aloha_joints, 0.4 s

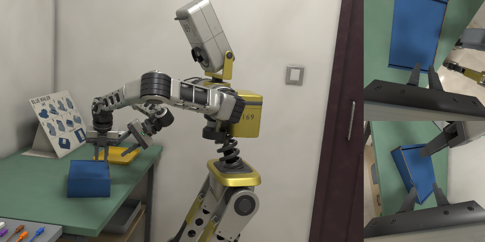R joints 83 15 -104 129 28 -105 23, 396 -16 954, 79 0 -62, 62 0 79, 42. L joints 106 26 -117 94 111 -59 -31, 465 65 936, 1 -21 -98, -100 -1 -1, 20. Torso joints 413. Base. Camera 457 1539 1376, -18 -96 -19, -98 17 7
[1.857, 0.462, -2.050, 1.639, 1.929, -1.025, -0.544, 0.18, 1.455, 0.257, -1.814, 2.249, 0.494, -1.832, 0.402, 0.38, 0.413, 0.000, 0.000, 0.000]

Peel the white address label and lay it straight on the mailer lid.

[1.859, 0.463, -2.051, 1.645, 1.926, -1.023, -0.539, 0.18, 1.457, 0.257, -1.812, 2.255, 0.495, -1.838, 0.403, 0.38, 0.413, -0.040, 0.002, -0.082]
